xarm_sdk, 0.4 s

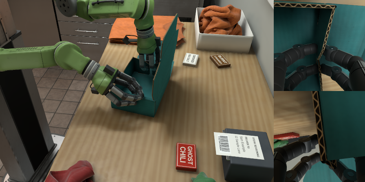R 525 -112 70, 87 2 -49, 3 99 10, 6, tips 18 -6 144, 18 16 144, -18 6 147, -18 -5 147. L 519 113 43, 15 14 -98, 1 99 14, 0, tips 18 3 146, 18 -9 141, -18 -7 139, -18 7 140. Base. Camera 709 -727 613, -22 75 -63, 96 28 0
right.set_servo_cartesian([524.7, -112.2, 69.5, 168.4, 60.0, 167.9])
right.set_gripper_position(39)
right.move_thumb(17.7, -5.5, 143.6)
right.move_index(18.4, 16.3, 143.5)
right.move_middle(-18.4, 5.5, 146.6)
right.move_ring(-18.4, -4.5, 146.7)
left.set_servo_cartesian([519.1, 113.5, 42.7, 171.9, 8.2, 178.1])
left.set_gripper_position(0)
left.move_thumb(17.6, 3.5, 145.7)
left.move_index(18.4, -9.4, 141.2)
left.move_middle(-18.4, -6.7, 139.4)
left.move_ring(-18.4, 7.2, 140.5)
base.move(0.0, 0.0, 0.0)

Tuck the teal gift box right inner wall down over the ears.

right.set_servo_cartesian([522.7, -112.6, 49.9, 168.6, 59.6, 168.1])
right.set_gripper_position(3)
right.move_thumb(18.8, 8.2, 136.7)
right.move_index(18.4, 0.7, 136.6)
right.move_middle(-18.4, -24.4, 128.6)
right.move_ring(-18.4, 25.5, 127.6)
left.set_servo_cartesian([518.6, 113.5, 41.4, 172.1, 8.1, 178.1])
left.move_thumb(17.5, -11.2, 137.6)
left.move_index(18.4, 3.4, 135.7)
left.move_middle(-18.4, 4.4, 133.9)
left.move_ring(-18.4, -5.5, 133.9)
base.move(0.1, 0.1, 0.0)
